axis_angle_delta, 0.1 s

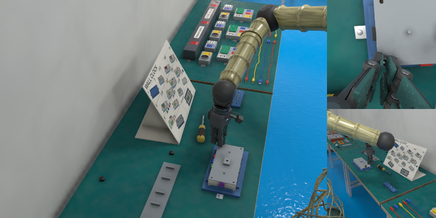R 572 -102 62, 1 0 -100, 38 92 0, 7. Base. Camera 480 1161 1105, 20 -79 -58, -97 -25 0

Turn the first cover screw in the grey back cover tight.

position: -0.4 -0.7 -0.1; rotation: -0.01 -0.02 -1.00 26.6; gripper: 0.0
base: 0.0 0.0 0.0
